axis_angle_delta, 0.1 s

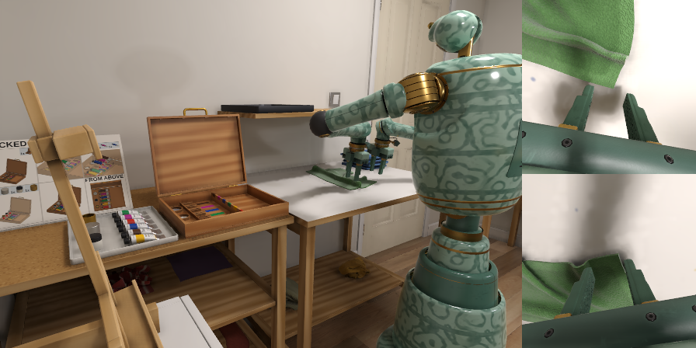R 461 -111 64, 15 -1 -99, -99 -3 -15, 40. L 436 80 63, 12 0 -99, -99 4 -12, 40. Base. Camera -520 1142 397, 83 -51 -23, -52 -85 0

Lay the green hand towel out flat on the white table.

right position: 0.5 0.8 -2.3; rotation: 0.01 0.88 0.47 4.3
left position: 0.7 -0.4 -2.3; rotation: 0.04 0.78 -0.62 3.7
base: 0.0 0.0 0.0
